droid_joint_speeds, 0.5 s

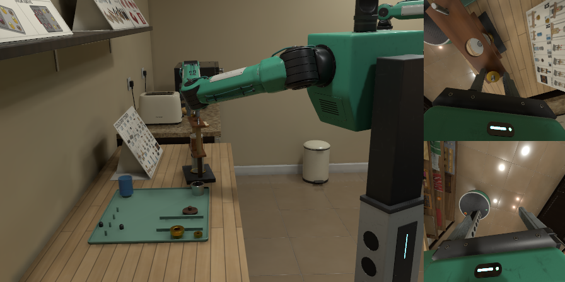R joints 17 116 -4 125 118 -87 30, 374 -446 1349, 0 0 -100, 0 -100 0, 110. L joints 70 33 -59 62 66 -99 143, 747 323 1132, 0 0 -100, 87 50 0, 41. Torso joints 837. Camera -974 1066 1555, 86 -42 -29, -44 -90 -3

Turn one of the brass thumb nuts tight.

[-0.01, 0.00, 0.01, 0.00, 0.00, 0.00, 0.00, 0.00, -0.01, 0.00, 0.01, -0.01, 0.00, 0.01, 0.46, 0.82, 0.001]
